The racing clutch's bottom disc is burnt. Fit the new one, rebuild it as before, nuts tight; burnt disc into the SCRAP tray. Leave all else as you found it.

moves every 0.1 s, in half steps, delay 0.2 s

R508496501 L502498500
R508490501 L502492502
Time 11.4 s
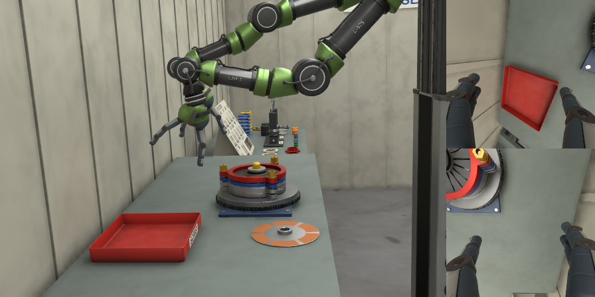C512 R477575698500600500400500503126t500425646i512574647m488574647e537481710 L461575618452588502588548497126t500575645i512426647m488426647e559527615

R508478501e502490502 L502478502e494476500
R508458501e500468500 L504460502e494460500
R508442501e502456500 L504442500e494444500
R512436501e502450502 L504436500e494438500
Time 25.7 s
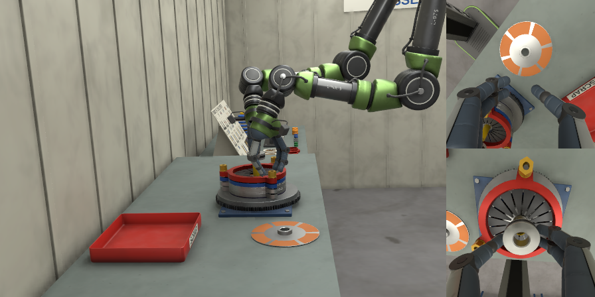C512 R520587655499600500496500600048t500468644i512533646m488532646e605525686 L526585591508600505415509448035t500526645i512475647m488475647e622536586

R576494602500512498500
R585496614500514500500
R589498617500514500500
R590498619500514500500
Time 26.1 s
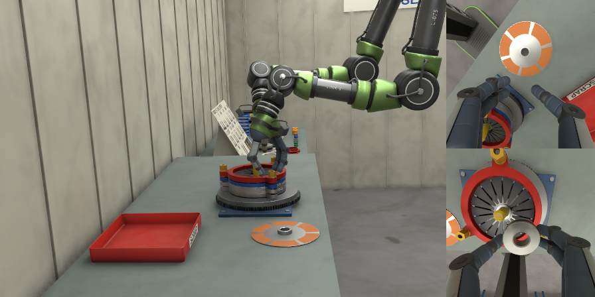C512 R529584667500600500501500600048t500468644i512533646m488532646e614530691 L525585591508600505415509448035t500526645i512475647m488475647e622536586

R590498619500512500500
R590498619502512500500
R589498617502512498500
R589500617502514498500
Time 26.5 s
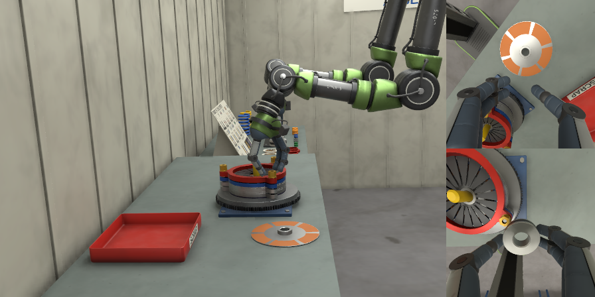C512 R543584687499600499508501600048t500468644i512533646m488532646e629535696 L526585591508600505415509448035t500526645i512475647m488475647e622536586

R587504617500514498500
R585514614500516500500
R579534606502514500500
R571558593502512500500
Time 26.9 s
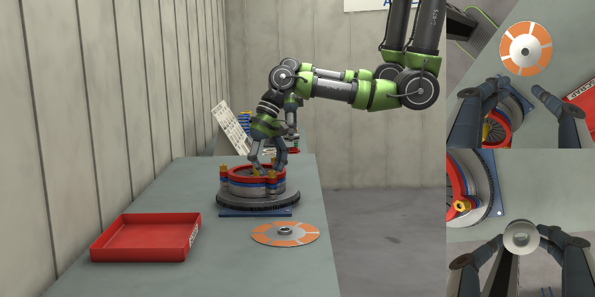C512 R557585706500600499515501599048t500468644i512533646m488532646e640537697 L526585591508600505415509448035t500526645i512475647m488475647e622536586

R556582572
R542602553
R525612532
R513616517
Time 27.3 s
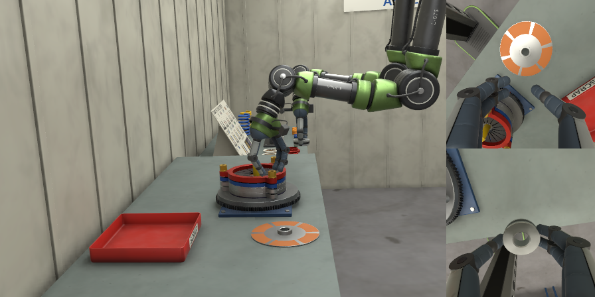C512 R567594720500600499522501598048t500468644i512533646m488532646e647538696 L526585591508600505415509448035t500526645i512475647m488475647e622536586

R506610506
R504598502
R504576500
R504554498
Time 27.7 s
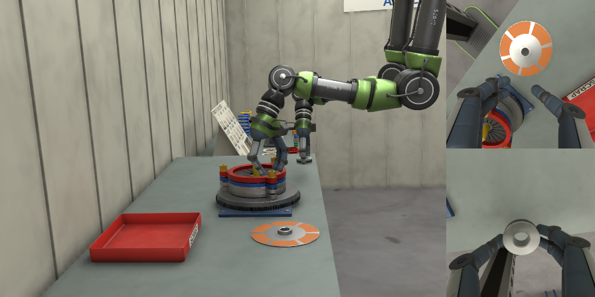C512 R569613723500600500522500598048t500468644i512533646m488532646e646537697 L525585591508600505415509448035t500526645i512475647m488475647e622536586

R502536498
R502528498
hold
hold
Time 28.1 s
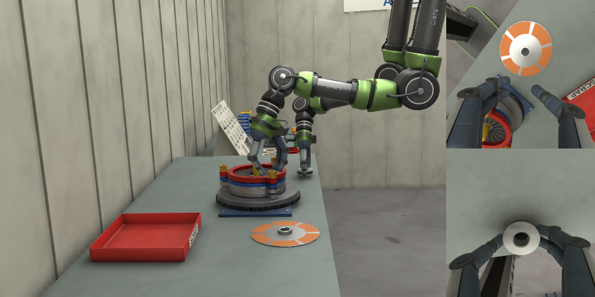C512 R569622723500600500522500598048t500468644i512533646m488532646e643537699 L526585591508600505415509448035t500526645i512475647m488475647e622536586

R502502500
hold
hold
hold
Rt500519495i500484496m500484496 L506500524500502500500
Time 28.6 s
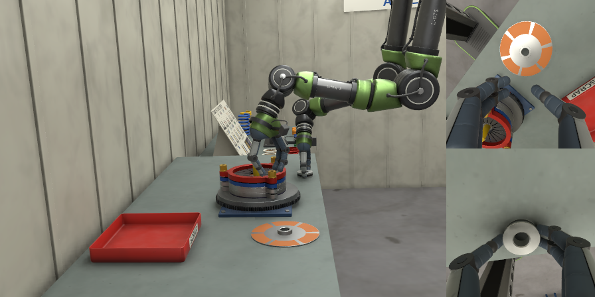C512 R569624723500600500522500598048t500468644i512533646m488532646e643537699 L526585591508600505415509448035t500526645i512475647m488475647e622536586

Rt500501500i500499500m500499500 L510500551
Rt500499500i500501500m500501500 L515500585500504500500
R502496500t500498500i500503500m500503500 L517498609500506502500
R502478500t500497500i500504500m500504500 L518498627500506502500
R502458500t500493500i500508500m500509500 L520498633500506500500
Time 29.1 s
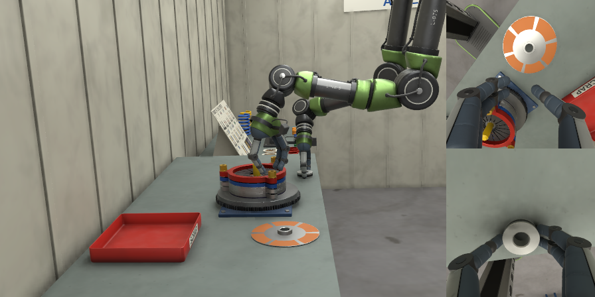C512 R569624723500600500522500598052t500465645i512534647m488533647e643537699 L527585597508600504414509449035t500526645i512475647m488475647e622536587

R502442500t500490500i500508500m500509500 L521500637500506500500
R502440500t500493501 L521498637500506500500
R502454500 L521498637500506502500
L523498637500506502500
